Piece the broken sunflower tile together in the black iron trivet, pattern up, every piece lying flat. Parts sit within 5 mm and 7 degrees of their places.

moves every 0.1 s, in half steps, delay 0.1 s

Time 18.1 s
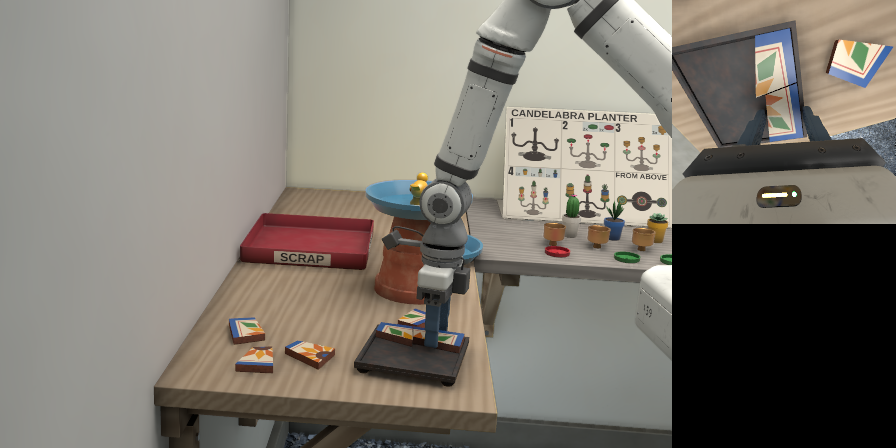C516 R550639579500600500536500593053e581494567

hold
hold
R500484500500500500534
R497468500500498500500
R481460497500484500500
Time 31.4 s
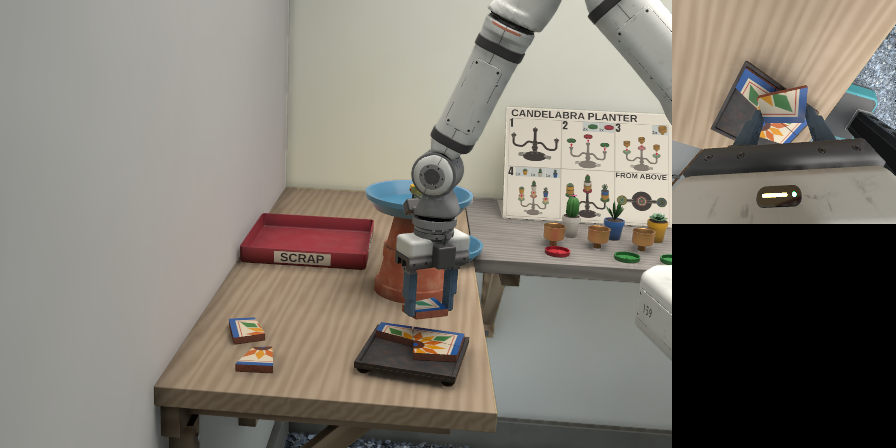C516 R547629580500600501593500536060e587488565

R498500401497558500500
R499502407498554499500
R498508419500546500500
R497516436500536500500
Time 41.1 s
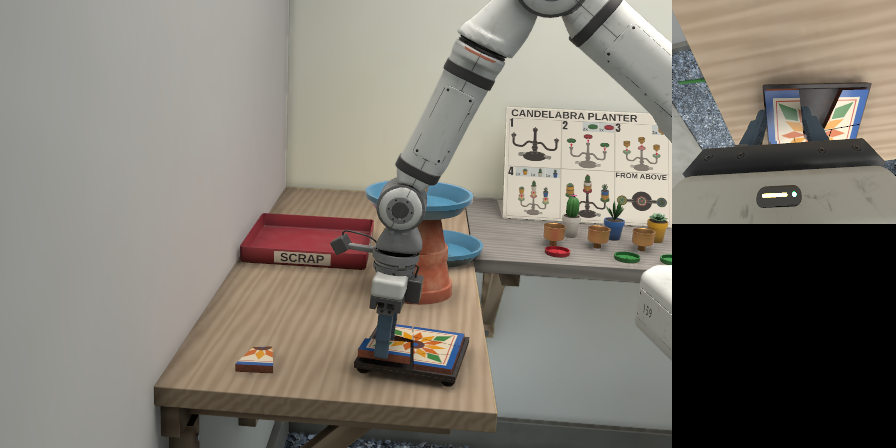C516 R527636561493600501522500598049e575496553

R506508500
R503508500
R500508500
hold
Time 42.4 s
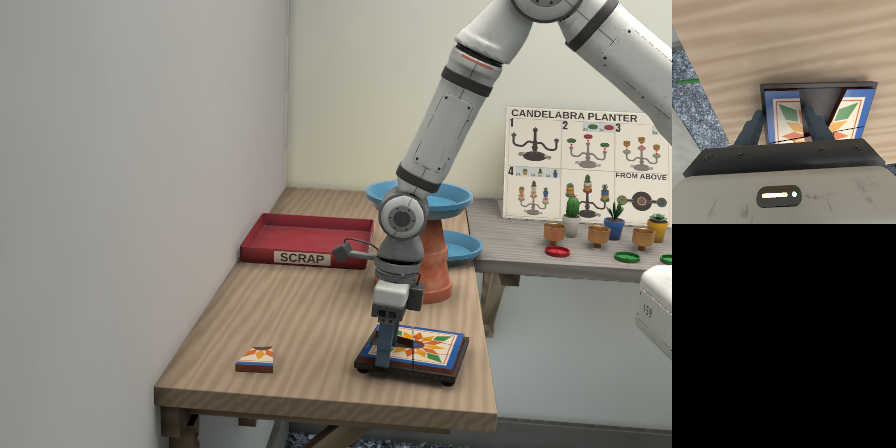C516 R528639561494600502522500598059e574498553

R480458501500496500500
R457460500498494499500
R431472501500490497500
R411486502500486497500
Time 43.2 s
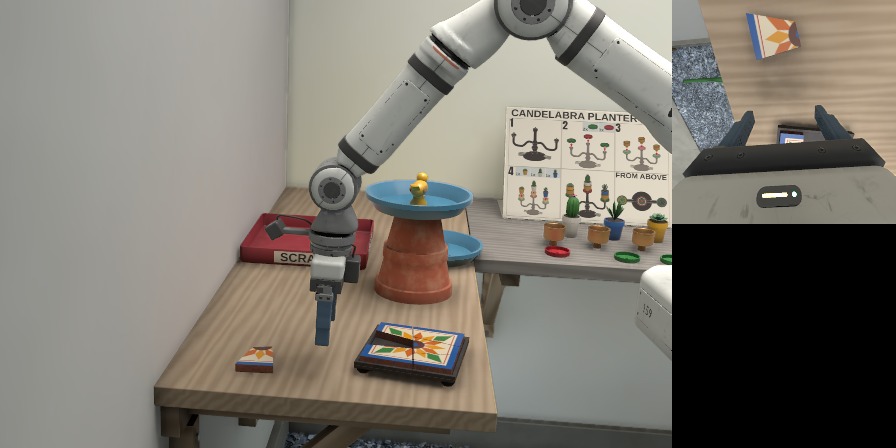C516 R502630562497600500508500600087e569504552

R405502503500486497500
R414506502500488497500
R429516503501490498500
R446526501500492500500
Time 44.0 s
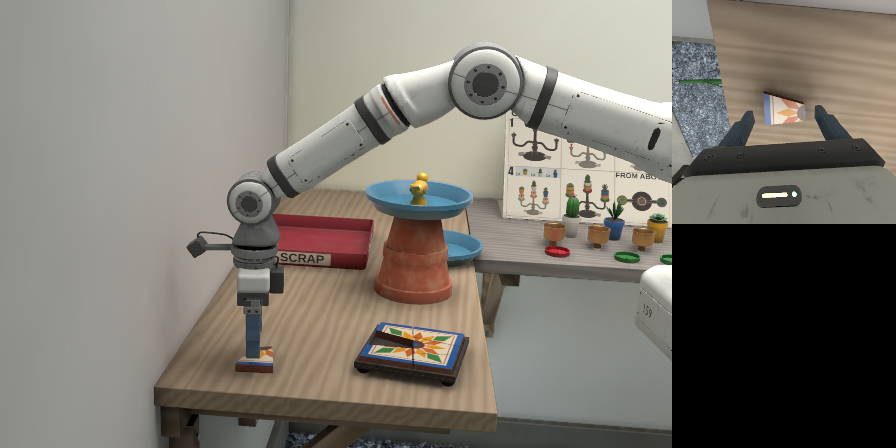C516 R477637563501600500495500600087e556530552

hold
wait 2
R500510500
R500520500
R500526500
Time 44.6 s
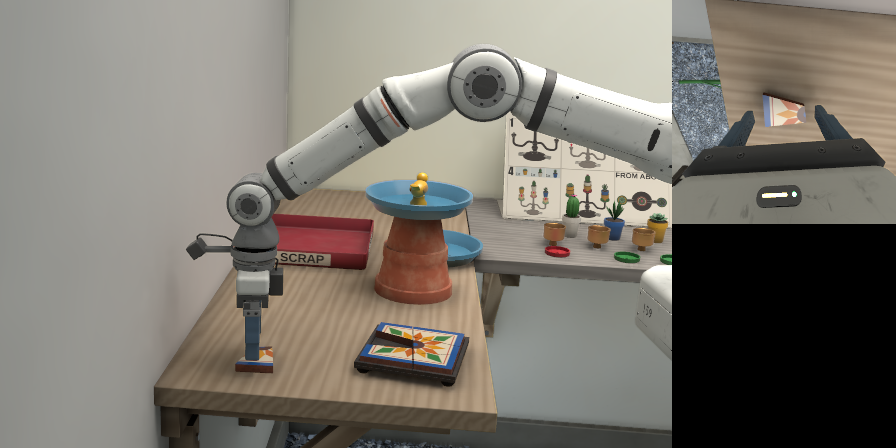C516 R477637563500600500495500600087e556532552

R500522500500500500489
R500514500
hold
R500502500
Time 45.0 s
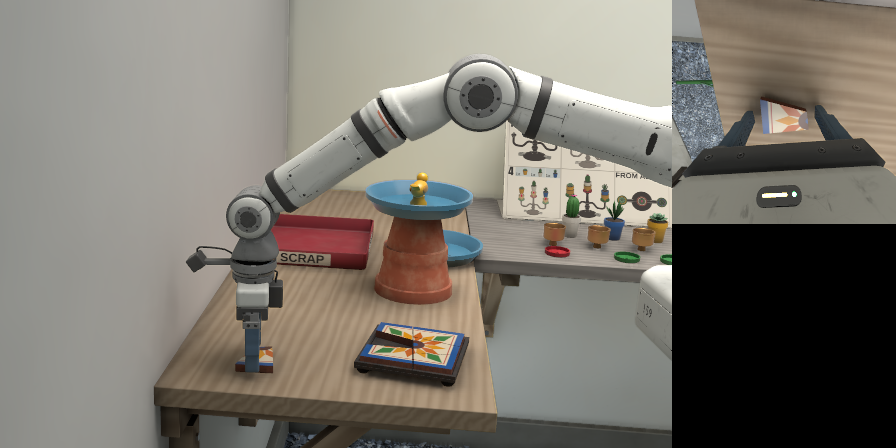C516 R477642563500600500495500600084e555535552

R501500498500500500481
hold
hold
hold
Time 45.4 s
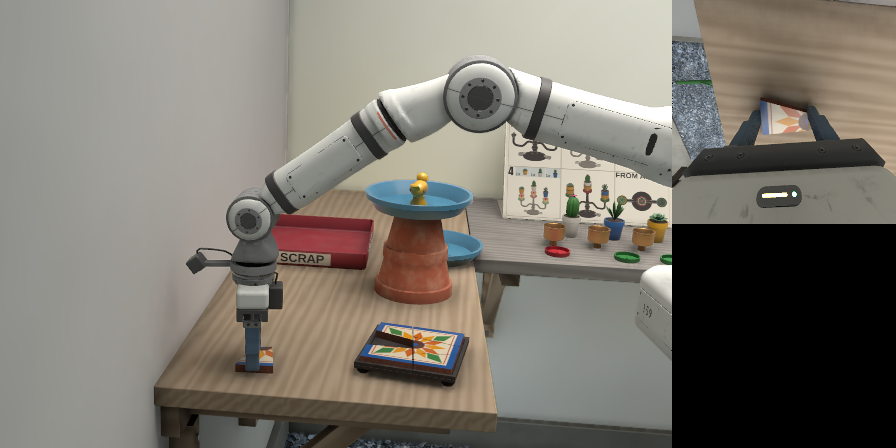C516 R477642563501600500495500600067e555535552

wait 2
R500482500
R502464501500502500500
R510444503500510500500
R525436505500522500500
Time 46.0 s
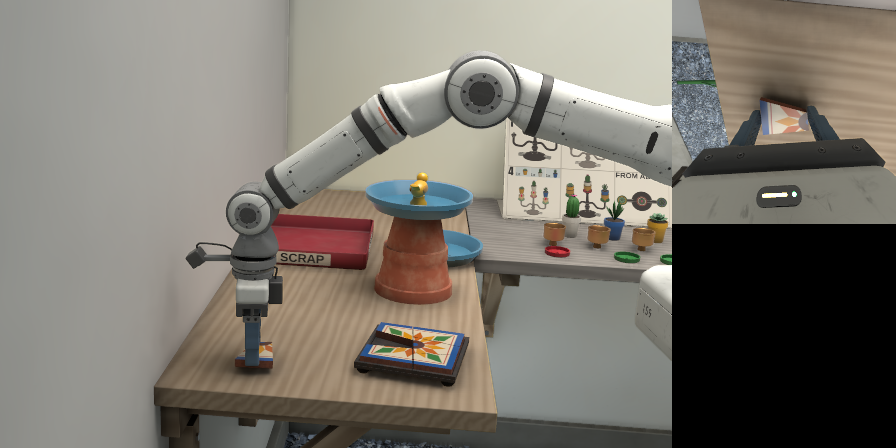C516 R477639563500600500495500600066e555533552

R546446511500542500500
R564464515500560500500
R572484517500568500500
R574494516500570500500
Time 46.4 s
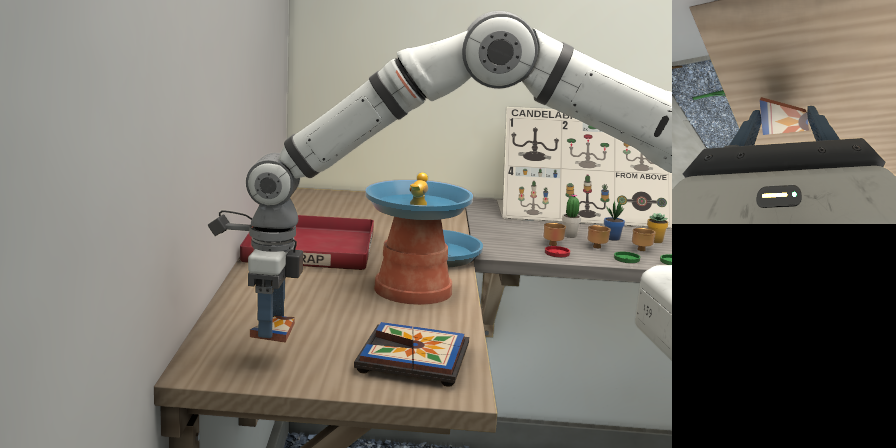C516 R485629565500600500523500597066e561518553

R574498516498570499500
R572498517498570499500
R574498519500572500500
R574500519500572500500
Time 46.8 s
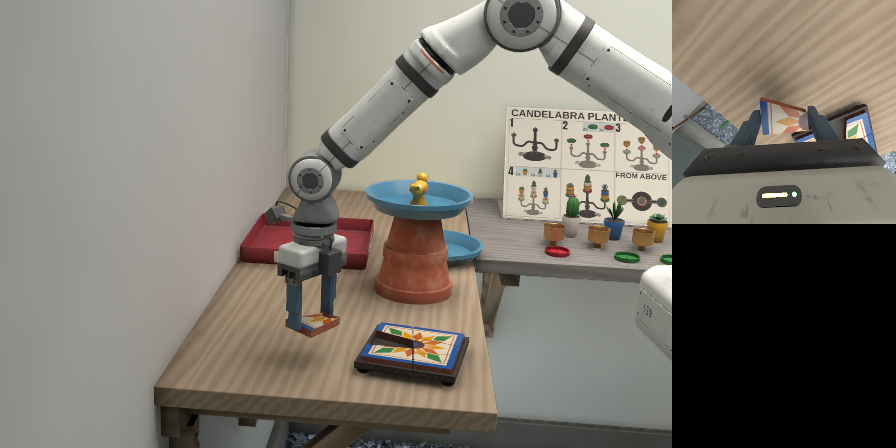C516 R501628568500600500568500573066e568507556

R574498516500570500500
R572500517500570497500
R571500516500566497500
R565502514500562500500
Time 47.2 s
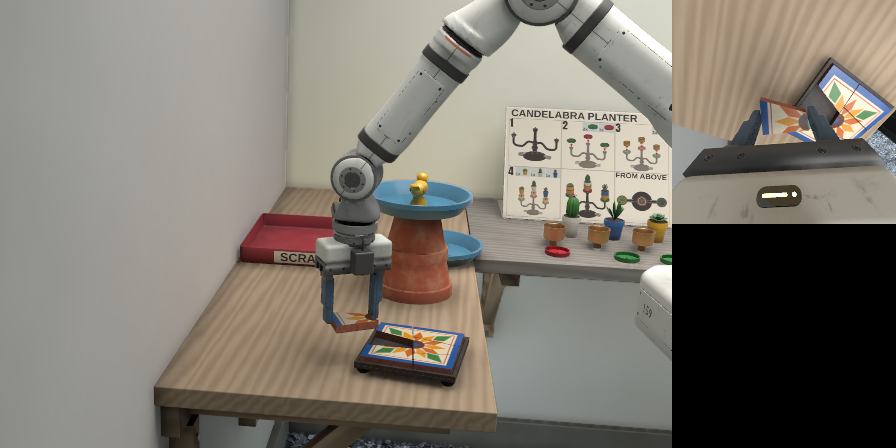C516 R516628572500600500596500529066e574499558

R556508511500554500500
R546516511500544500500
R530522508500530500500
R517524504500518500500
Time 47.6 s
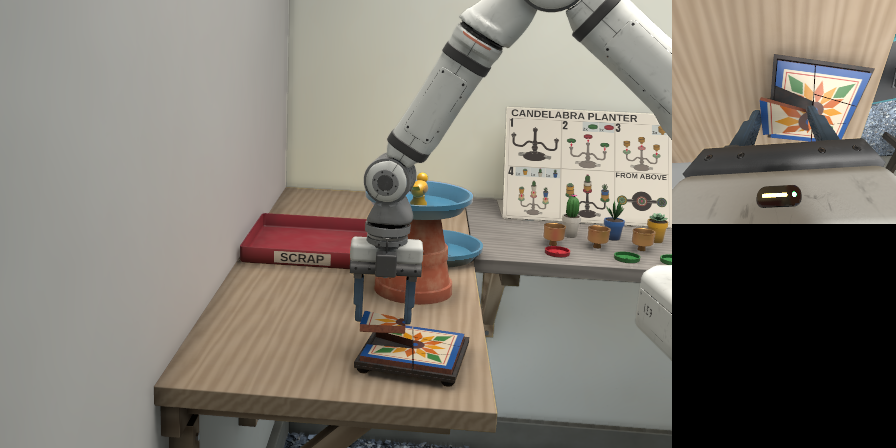C516 R528630574500600500599500490066e578495560

R507516501
hold
hold
hold
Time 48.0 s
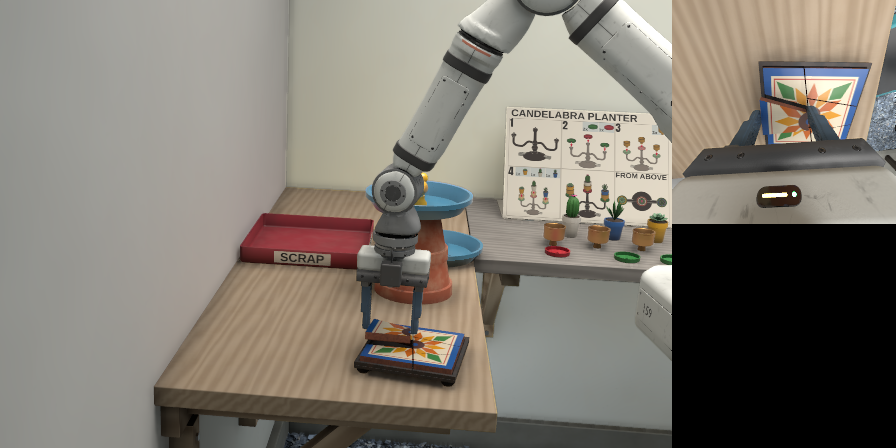C516 R531634575500600500598500482066e577496561

R500502500498500496500
R500504500496500486500
R500508500497502485500
R500510500498500490500
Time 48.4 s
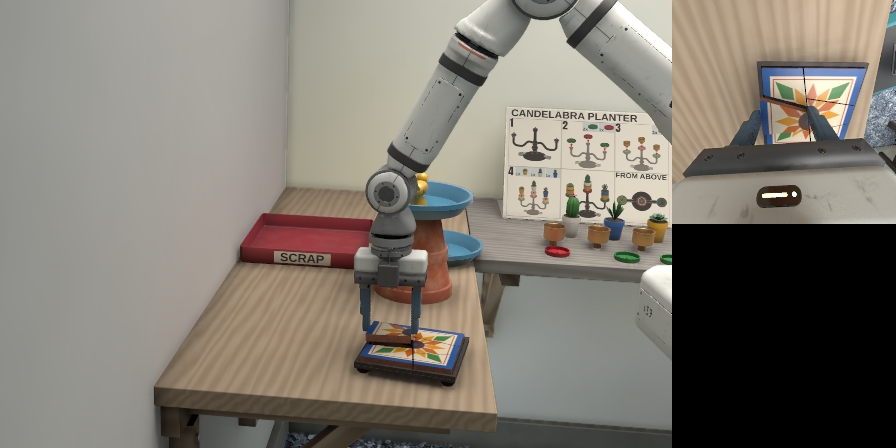C516 R531634575506600498598494482066e576497562

R504510498500500497500
R506508500
R506508500
R503510500
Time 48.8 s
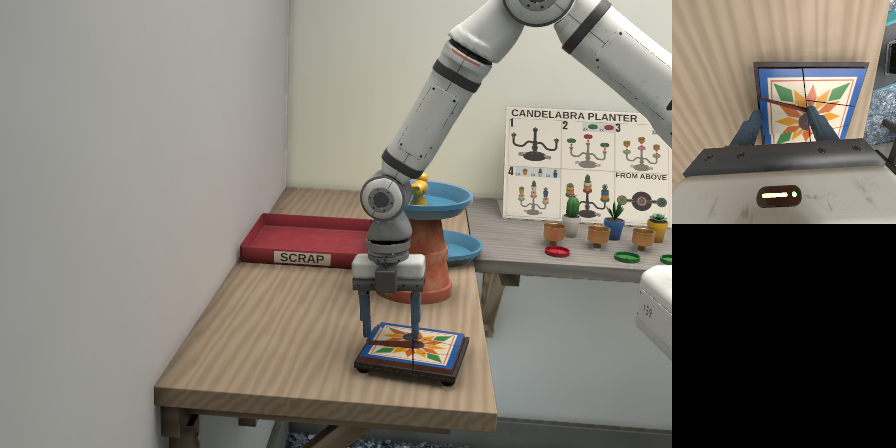C516 R531636575508600498598492481066e574500562

R500508500
R500504500
hold
hold
R500500500500500500510
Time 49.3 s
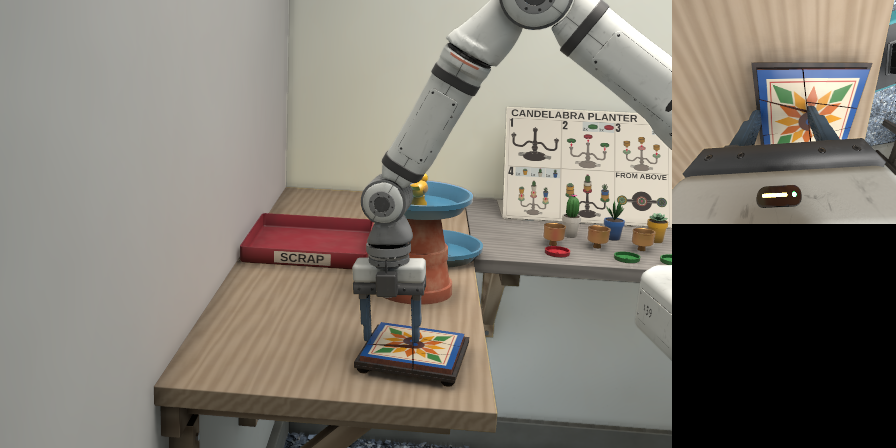C516 R532638575508600498598492481066e574501562

hold
hold
hold
hold
hold
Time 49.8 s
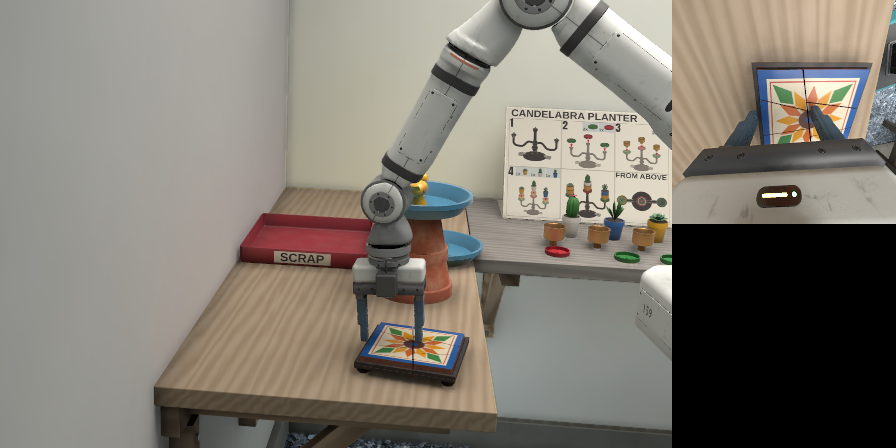C516 R531638575508600498598492481076e574501562

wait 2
R501486498
R503470500
R507446498
R513428498
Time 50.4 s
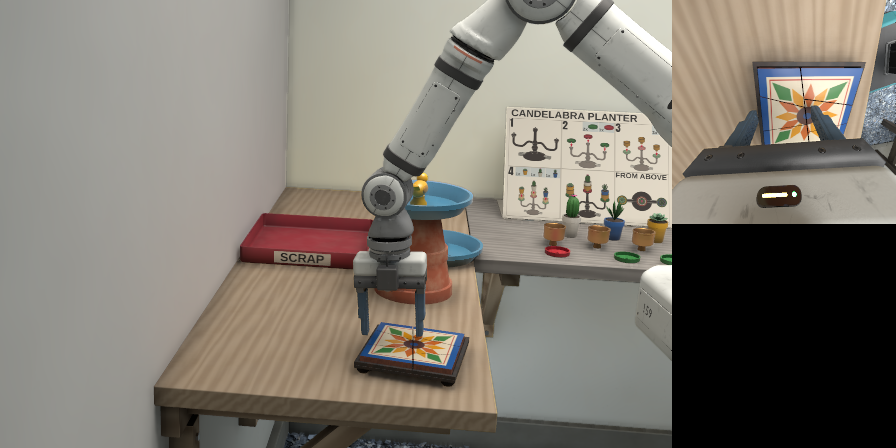C516 R532634575508600498598492481076e575499562

R524420494
R536426492
R536442492
R531460492
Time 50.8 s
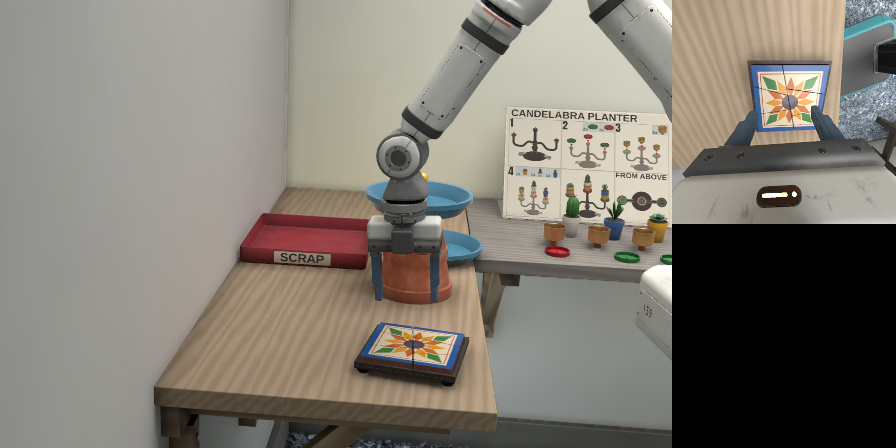C516 R536620573508600498598492481076e585487559

R520480496
R513492498
hold
R500498500
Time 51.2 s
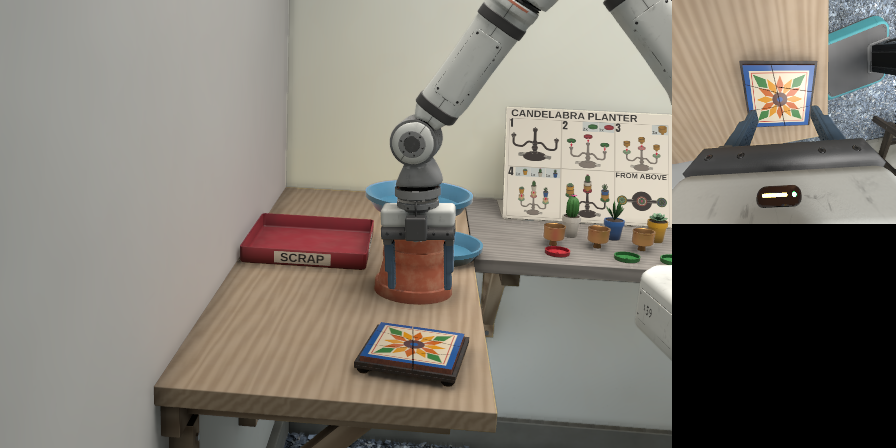C516 R541614572508600498598492481076e591483557

hold
hold
hold
hold
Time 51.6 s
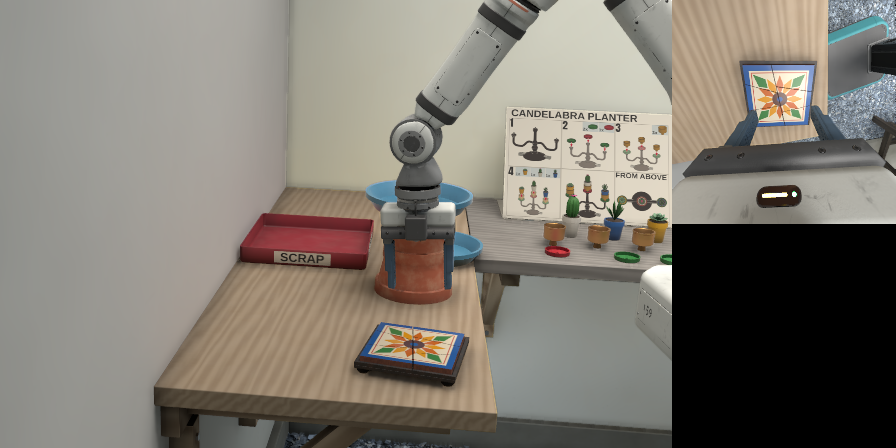C516 R541614572508600498598492481076e591482557

hold
hold
hold
hold
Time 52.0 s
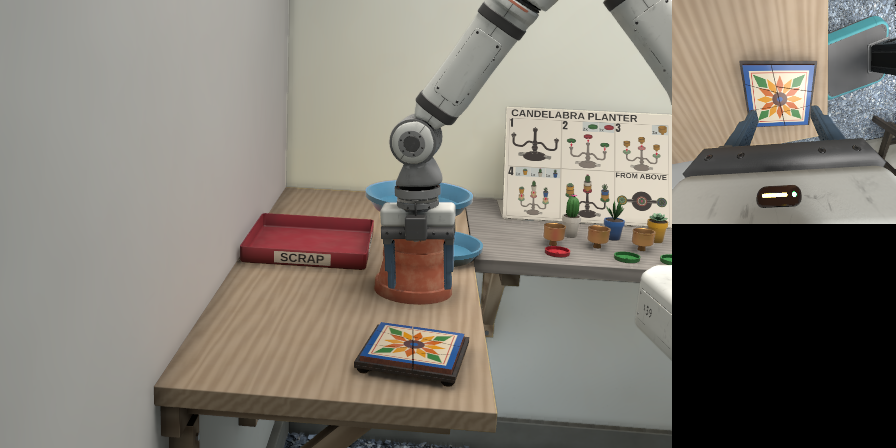C516 R541614572508600498598492481076e591482557

done
